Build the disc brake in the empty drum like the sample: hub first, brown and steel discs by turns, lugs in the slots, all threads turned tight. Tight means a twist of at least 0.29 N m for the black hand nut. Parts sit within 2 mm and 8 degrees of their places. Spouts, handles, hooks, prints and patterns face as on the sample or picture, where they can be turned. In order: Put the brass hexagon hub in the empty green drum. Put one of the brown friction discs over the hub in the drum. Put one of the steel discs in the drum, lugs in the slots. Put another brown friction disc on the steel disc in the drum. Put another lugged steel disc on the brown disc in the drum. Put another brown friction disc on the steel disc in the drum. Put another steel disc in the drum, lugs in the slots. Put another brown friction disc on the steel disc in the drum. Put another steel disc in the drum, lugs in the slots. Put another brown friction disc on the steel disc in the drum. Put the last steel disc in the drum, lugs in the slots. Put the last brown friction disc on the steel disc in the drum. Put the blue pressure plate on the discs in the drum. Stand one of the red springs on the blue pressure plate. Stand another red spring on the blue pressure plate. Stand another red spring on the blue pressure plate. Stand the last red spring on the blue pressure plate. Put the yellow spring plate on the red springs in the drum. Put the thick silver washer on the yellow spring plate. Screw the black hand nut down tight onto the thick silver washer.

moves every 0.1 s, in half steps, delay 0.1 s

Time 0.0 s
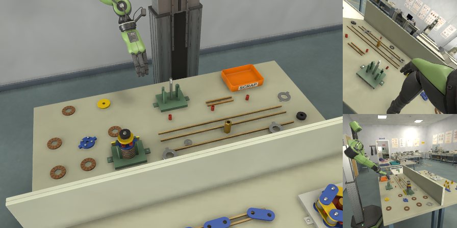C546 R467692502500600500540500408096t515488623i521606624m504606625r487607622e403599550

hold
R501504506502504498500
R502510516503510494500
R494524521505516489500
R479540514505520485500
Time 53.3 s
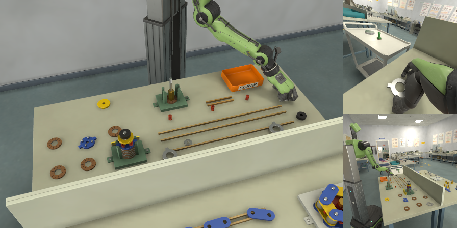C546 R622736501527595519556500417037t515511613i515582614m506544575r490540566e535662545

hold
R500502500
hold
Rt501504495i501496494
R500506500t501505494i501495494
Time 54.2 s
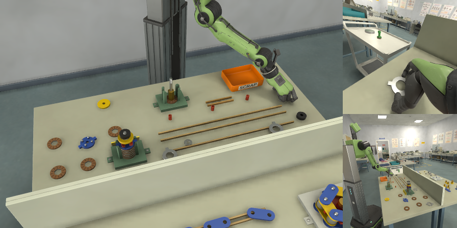C546 R622738501527594519556500417030t516516607i516579609m506544575r490540566e536661544

R498506500500500500500t500503500i501494498m500500497r500500497
Ri501495499
R498502500m500500497r500500497
R498494500t499504500m500500497r500500497
R498482500
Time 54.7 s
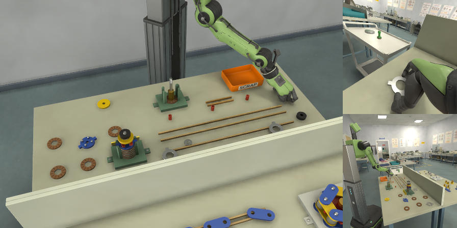C546 R622738501527594519556500417030t517516607i516579608m506544571r490540563e537661544

R498462498m500500497r500500497
R493446495500502500500
R470442483498506502500m500500497r500501497
R445448469496510502500
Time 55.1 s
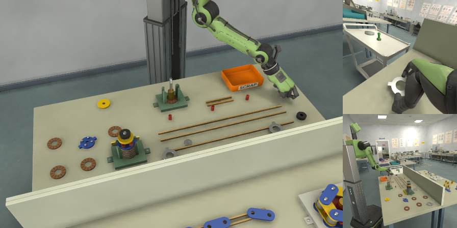C546 R621732500527595518556500417030t516516608i516578608m506544568r490540560e533662546

R421474455496512504500m500500497
R409498449494514505500r500501499
R400508447494514505500
R399506450494514505500
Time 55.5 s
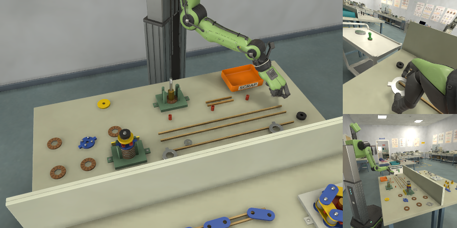C546 R606726492526596514549499413030t516516608i516578608m506544565r490541558e519664544

R399502450494514505500
R399498452492512505500
R397490452492510505500
R395484456492510505500
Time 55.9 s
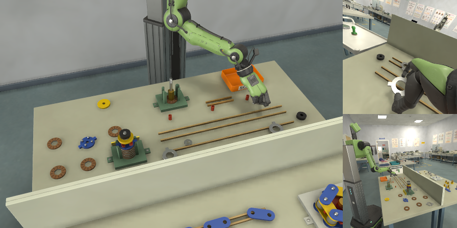C546 R586726482524597507541497409030t516516608i516578608m506544564r490542557e503663539

R396478460492508505500
R396470464492506505500
R399462470492504505500
R399454476492502505500
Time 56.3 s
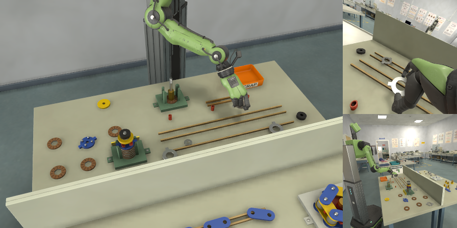C546 R564722473521598500535492407030t516516608i516578608m506544564r490542557e483657532

R403444489494498505500
R410436505498494504500
R425432532504488504500
R441434556511482505500
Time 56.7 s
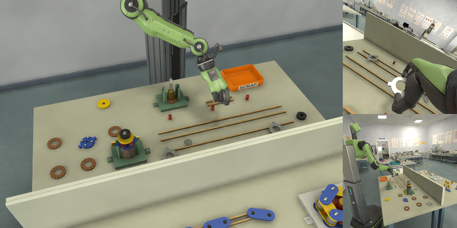C546 R544711471518598496536490407030t516516608i516578608m506544564r490542557e462639522

R459446574517480506500
R474462579521484506500
R485476568519488504500
R491486547513492505500
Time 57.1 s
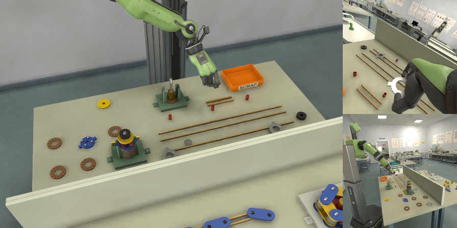C546 R535700484515599508548500412030t516516608i516578608m506544564r490542557e453612507

R494494525
R497498508
R498500502502500500500
hold
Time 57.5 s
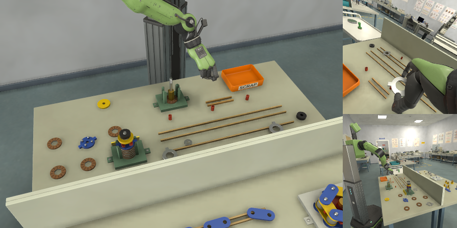C546 R533698491513598514551505414030t516516608i516578608m506544564r490542557e454606503

Rt501505499i500496499m500501499r499501499
hold
hold
B500500496
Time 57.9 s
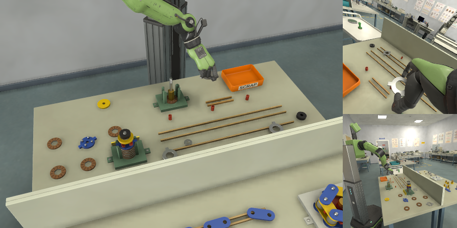C546 R533698491513598514551506414031t516516608i516578608m506545564r489543556e455606502

B500500484
B500500467
R498500500 B500500449
B500500437
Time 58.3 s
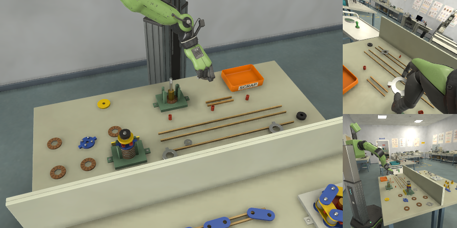C546 R529698490513598514547506412031t516516608i516578608m506545563r489543556e450606505

B500500430
B500500429
B500500432
B500500442
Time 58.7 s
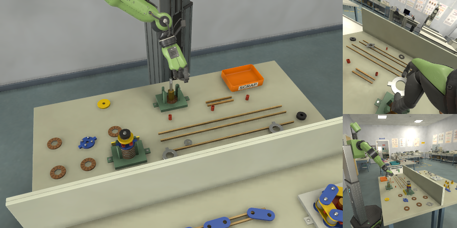C546 R506698490516598511530506405031t516516608i516578608m506545563r489543556e432606519

B500500456
B500500473
B500500489
R504498500
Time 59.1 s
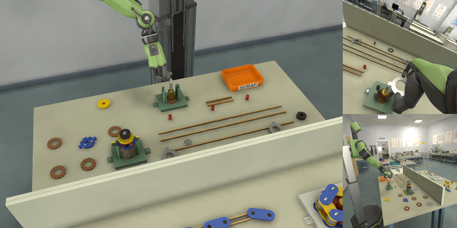C546 R490698493517598509516506402031t516516608i516578608m506545563r489543556e421606532

hold
hold
hold
R498502500500494500500
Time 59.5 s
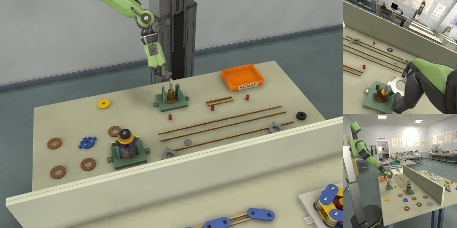C546 R490698493517598509516506401031t516516608i516578608m506545563r489543556e421606532

R496506498502488500500
R494510497502482498500
R494512497504480498500
R494508501504482498500
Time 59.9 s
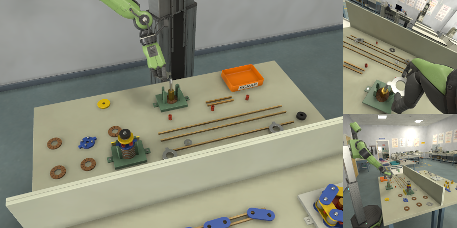C546 R490699492517598511523507403031t516516608i516578608m506545563r489543556e421604530

R496506500502488500500
R498502500500494500500
hold
hold
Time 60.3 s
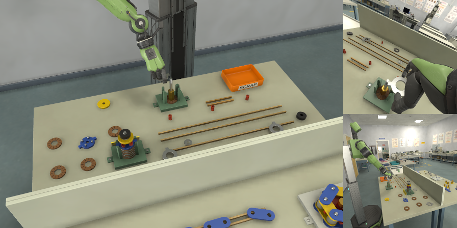C546 R489701492517598514533508406031t516516608i516578608m506545563r489543556e422602528

hold
hold
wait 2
R514502503499508490500
R527504505498518482500
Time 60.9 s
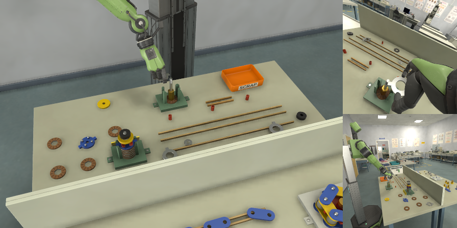C546 R489701492517598514532508406031t516516608i516578608m506545563r489543556e422602528

R537508510498526478500
R541512512496528478500
R533528509496528484500
R518544502497524492500t499504498
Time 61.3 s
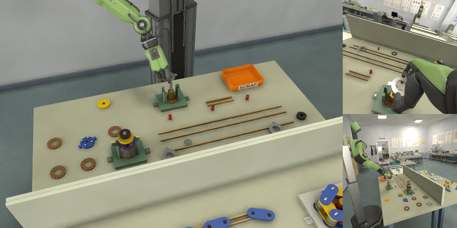C546 R497703494533594507516502401031t516516608i516578608m506545563r489543556e421616543

R506556499498516498500
R502558500498508498500
R502546500498504500500
R502530500
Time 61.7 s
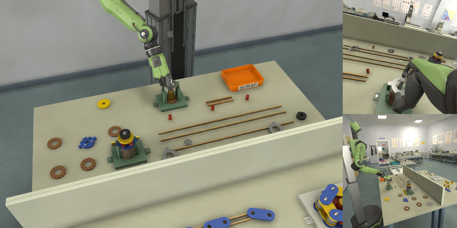C546 R498714494536593502506500400030t516517607i516579608m506545563r489543556e428633558

R500518500
R500516500
R500516500498500502500
R500514500
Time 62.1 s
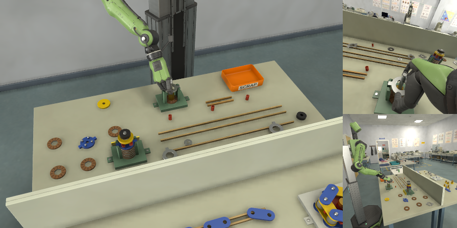C546 R498718494536593501505499400030t516517607i516579608m506545563r489543556e431638562

hold
R500504498500500500500
hold
hold
